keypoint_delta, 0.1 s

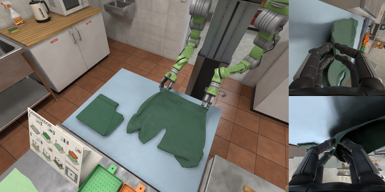R 148 828 747, -51 68 -52, 71 0 -70, 0, tips 18 -8 148, 18 6 148, -18 6 148, -18 -9 148. L 424 824 581, -38 67 -64, -34 -74 -58, 0, tips 18 1 142, 18 -9 147, -18 -9 147, -18 2 142. Base. Camera 1764, 0 77 64, 100 -1 0

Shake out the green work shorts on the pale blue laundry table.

R511519520503504502503504502t501533478i500456466m500456466r500544468 L511520519502504503502504503t501481488i500541469m500541470r500470480 B500500500
